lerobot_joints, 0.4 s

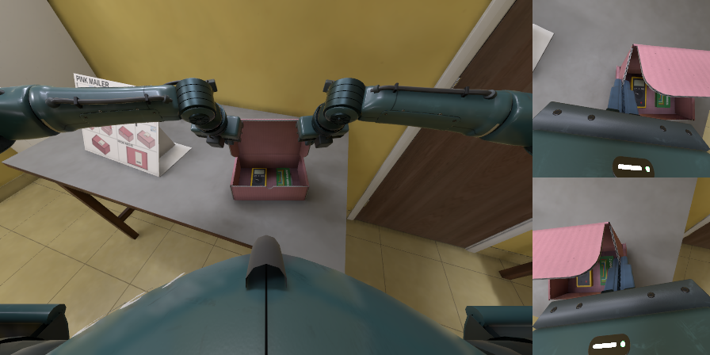R joints 96 40 -96 110 61 -73 69, 538 -128 1025, 57 5 -82, 12 -99 3, 2. L joints 98 37 -98 110 61 -71 69, 538 108 1027, 58 -8 -81, -16 -99 -2, 2. Torso joints 414. Base. Head 0 48. Camera 108 0 1341, 67 0 -74, 0 -100 0
{"right_j1.pos": 95.9, "right_j2.pos": 40.0, "right_j3.pos": -96.0, "right_j4.pos": 110.5, "right_j5.pos": 60.6, "right_j6.pos": -73.1, "right_j7.pos": 68.5, "right_grip.pos": 2, "left_j1.pos": 97.5, "left_j2.pos": 37.4, "left_j3.pos": -97.8, "left_j4.pos": 109.8, "left_j5.pos": 61.0, "left_j6.pos": -71.2, "left_j7.pos": 69.1, "left_grip.pos": 2, "t1.pos": 414.5, "forward.pos": 0.0, "left.pos": 0.0, "turn_left.pos": 0.0, "pan.pos": 0.0, "tilt.pos": 47.9}

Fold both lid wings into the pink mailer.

{"right_j1.pos": 87.1, "right_j2.pos": 31.8, "right_j3.pos": -103.4, "right_j4.pos": 122.0, "right_j5.pos": 24.9, "right_j6.pos": -92.2, "right_j7.pos": 111.9, "right_grip.pos": 0, "left_j1.pos": 88.8, "left_j2.pos": 29.0, "left_j3.pos": -105.1, "left_j4.pos": 120.8, "left_j5.pos": 26.3, "left_j6.pos": -90.7, "left_j7.pos": 112.7, "left_grip.pos": 0, "t1.pos": 414.4, "forward.pos": 0.1, "left.pos": 0.2, "turn_left.pos": 0.0, "pan.pos": 0.0, "tilt.pos": 47.9}
